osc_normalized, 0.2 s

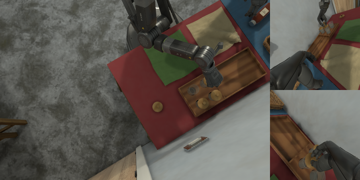R 527 -198 913, 0 -1 -100, 100 9 0, 7, tips 15 37 124, 24 58 125, 6 59 125, -11 43 55, -22 42 51. L 375 184 977, 0 0 -100, -79 61 0, 68, tips 15 -6 124, 24 -88 125, 6 -88 125, -10 -40 67, -21 -39 60. Base. Camera 454 -646 2057, -12 11 -99, 66 75 0

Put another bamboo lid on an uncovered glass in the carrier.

[0.000, 0.000, 0.000, 0.000, 0.000, 0.000, 1.00, 0.000, 0.000, 0.000, 0.000, 0.000, 0.000, 0.000, 0.000, 0.000, 0.000, 0.000, 0.000, 0.000, 0.000, 0.000, 0.000, 0.000, 0.000, 0.000, 0.000, 0.000, -0.42, 0.000, 0.000, 0.000, 0.000, 0.000, 0.000, 0.000, 0.000, 0.000, 0.000, 0.000, 0.000, 0.000, 0.000, 0.000, 0.000, 0.000, 0.000]
